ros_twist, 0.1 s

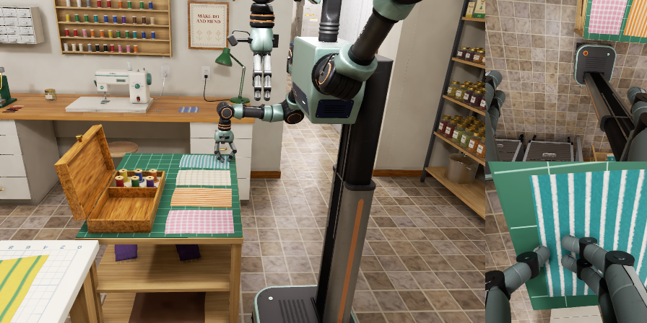R 375 -372 878, 2 0 -100, 100 -6 2, 12, tips 0 -26 146, 12 4 147, -12 2 147. L 314 327 1371, 0 0 -100, 0 -100 0, 126, tips 0 75 145, 12 -74 147, -12 -74 147. Base. Camera 438 1290 1582, -9 -91 -40, -100 8 3

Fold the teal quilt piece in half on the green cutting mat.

right_twist: {linear: {x: 0.000, y: 0.000, z: 0.000}, angular: {x: 0.00, y: 0.00, z: 0.00}}
right_gripper: {position: 0.000}
right_thumb: {thumb_x: 0.000, thumb_y: 0.064, thumb_z: -0.019}
right_index: {index_x: 0.000, index_y: -0.033, index_z: -0.024}
right_middle: {middle_x: 0.000, middle_y: -0.045, middle_z: -0.024}
left_twist: {linear: {x: 0.000, y: 0.000, z: 0.000}, angular: {x: 0.00, y: 0.00, z: 0.00}}
left_gripper: {position: 0.126}
left_thumb: {thumb_x: 0.000, thumb_y: 0.000, thumb_z: 0.000}
left_index: {index_x: 0.000, index_y: 0.000, index_z: 0.000}
left_middle: {middle_x: 0.000, middle_y: 0.000, middle_z: 0.000}
cmd_vel: {linear: {x: 0.000, y: 0.000}, angular: {z: 0.00}}
